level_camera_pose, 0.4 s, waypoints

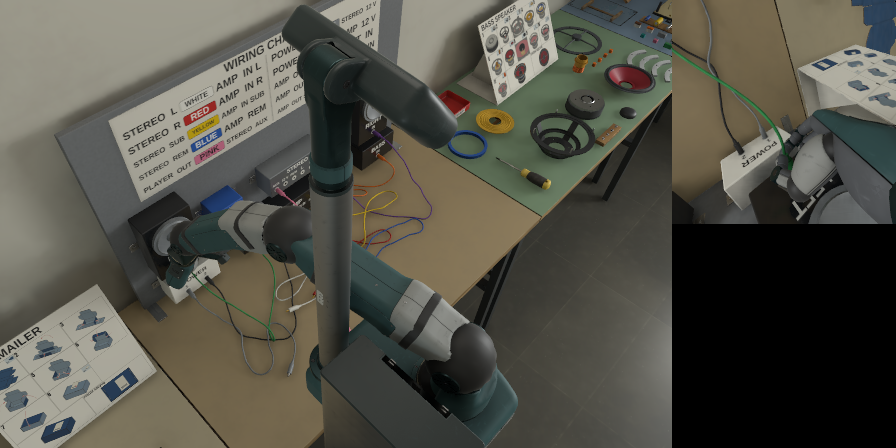R -375 1163 823, 0 71 71, -57 58 -58, 0, tips 19 38 106, 19 52 107, 7 45 63. Base. Camera 1326, 0 77 64, 100 0 0
R406791456500571571443558442000t500500500i500500500m500500500 B500500500

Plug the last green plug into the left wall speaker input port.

R406791456500571571443558442013t499488502i498514501m499498510
